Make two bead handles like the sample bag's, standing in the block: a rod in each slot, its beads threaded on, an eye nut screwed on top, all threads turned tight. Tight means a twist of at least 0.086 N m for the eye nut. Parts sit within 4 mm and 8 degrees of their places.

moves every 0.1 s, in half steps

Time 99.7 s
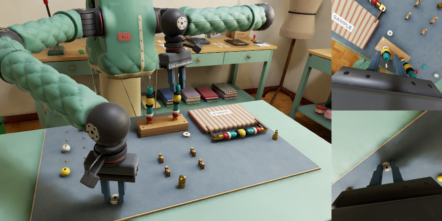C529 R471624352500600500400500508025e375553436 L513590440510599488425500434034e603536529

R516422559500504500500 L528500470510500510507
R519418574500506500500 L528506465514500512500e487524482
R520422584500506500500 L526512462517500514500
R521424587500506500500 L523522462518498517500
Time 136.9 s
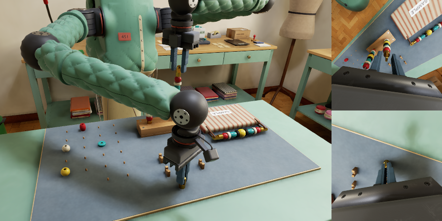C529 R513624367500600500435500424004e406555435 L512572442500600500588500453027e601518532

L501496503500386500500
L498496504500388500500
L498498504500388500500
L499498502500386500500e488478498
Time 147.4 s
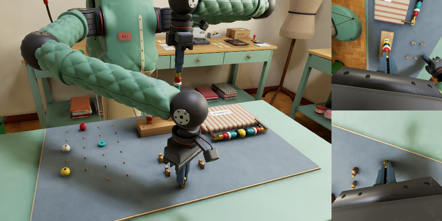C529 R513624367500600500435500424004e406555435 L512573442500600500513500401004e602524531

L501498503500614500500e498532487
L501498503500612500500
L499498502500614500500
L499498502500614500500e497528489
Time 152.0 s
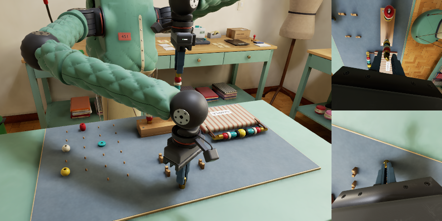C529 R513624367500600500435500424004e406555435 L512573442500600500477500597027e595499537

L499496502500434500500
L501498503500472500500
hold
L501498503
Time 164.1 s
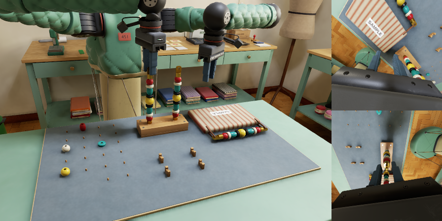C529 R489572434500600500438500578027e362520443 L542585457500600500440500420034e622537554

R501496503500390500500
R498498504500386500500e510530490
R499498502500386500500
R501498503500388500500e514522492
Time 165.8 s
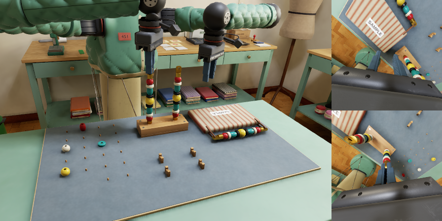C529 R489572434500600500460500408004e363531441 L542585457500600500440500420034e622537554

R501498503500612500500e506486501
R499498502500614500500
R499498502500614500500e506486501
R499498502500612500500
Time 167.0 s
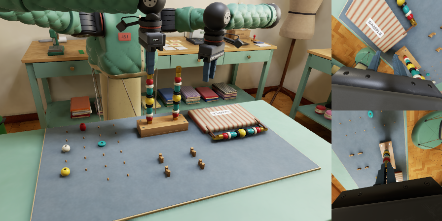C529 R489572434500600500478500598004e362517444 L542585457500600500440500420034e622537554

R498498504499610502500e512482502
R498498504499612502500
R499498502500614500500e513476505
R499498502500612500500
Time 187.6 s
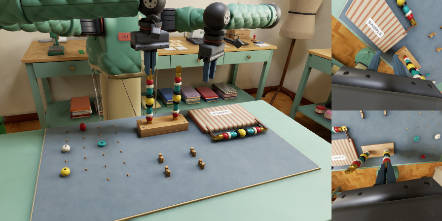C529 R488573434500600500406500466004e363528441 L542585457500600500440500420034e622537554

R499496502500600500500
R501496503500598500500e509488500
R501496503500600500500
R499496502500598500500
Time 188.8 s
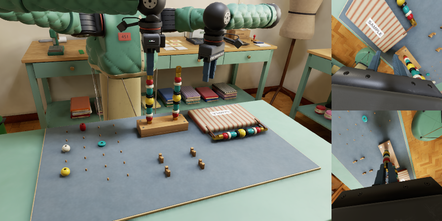C529 R489573434500600500490500599009e362518444 L542585457500600500440500420034e622537554

R498496504499524502506
R499496502500510500506
hold
R499496502500502500506
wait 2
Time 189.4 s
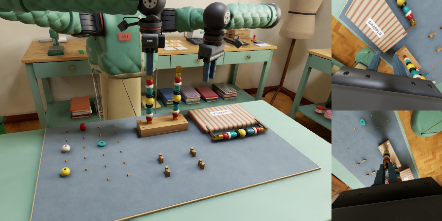C529 R489573434500600500497500600010e362518444 L542585457500600500440500420034e622537554

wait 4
R500494504500500500524
hold
hold
hold
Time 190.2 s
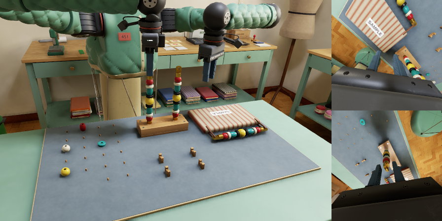C529 R489573434500600500496500600031e362518444 L542585457500600500440500420034e622537554

R499498502
hold
R493496501500498500500
R479490500500490500500
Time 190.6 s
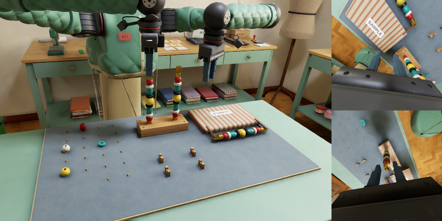C529 R488573434500600500495500600034e362518444 L542585457500600500440500420034e622537554

R471480495500482500500
R467472489500474500500e484500505
R475466479500470500540
R486462472500466500540
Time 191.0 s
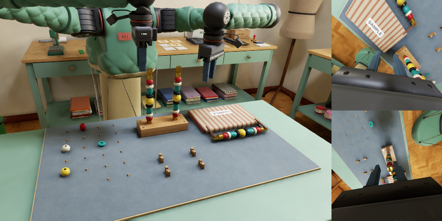C529 R482567430500600500476500597048e357517446 L542585457500600500440500420034e622537554

R498464467500464500540
R506466464498464499540
R511468463500464500533
R514468462500464500500
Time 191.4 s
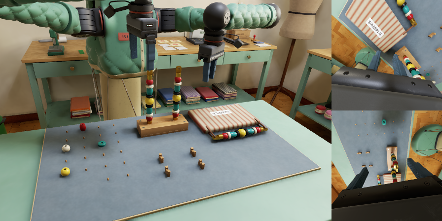C529 R483560422500600501451499587110e359518445 L542585457500600500440500420034e622537554

R518470462500464500500
R518472460497462501500e542498489
R519474460497464501500e542500489
R518474462500466500500e542502489
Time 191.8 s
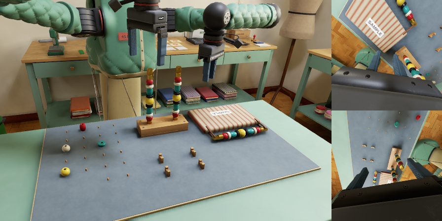C529 R487556414500600500431500573110e365517444 L542585457500600500440500420034e622537554

R514480467500472500500
R509484475498478499500
R505488487498486499500
R501492494
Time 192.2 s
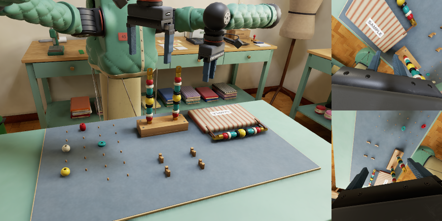C529 R489553408500600500420500560110e368516443 L542585457500600500440500420034e622537554

hold
hold
hold
hold
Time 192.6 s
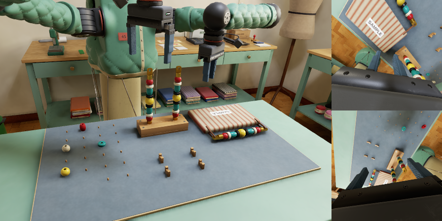C529 R489553408500600500420500560110e369516443 L542585457500600500440500420034e622537554

hold
hold
hold
hold
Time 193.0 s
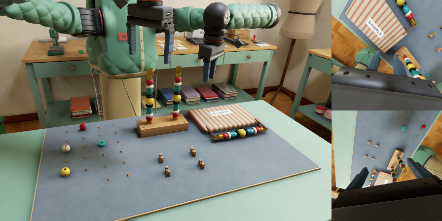C529 R489553408500600500420500560110e369516443 L542585457500600500440500420034e622537554

done
